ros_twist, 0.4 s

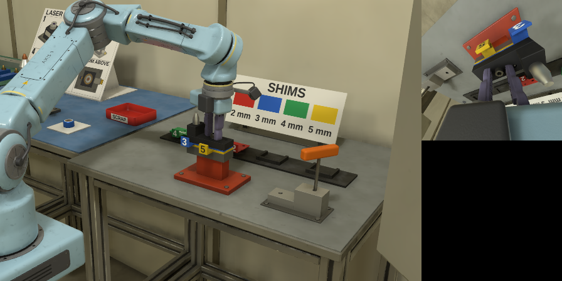R 471 -233 118, 0 1 -100, 29 96 1, 23. Base. Camera -461 -858 522, 77 53 -35, 57 -82 2

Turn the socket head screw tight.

twist: {linear: {x: 0.022, y: 0.007, z: 0.001}, angular: {x: 0.02, y: -0.02, z: 2.21}}
gripper: {position: 0.023}
cmd_vel: {linear: {x: 0.000, y: 0.000}, angular: {z: 0.000}}
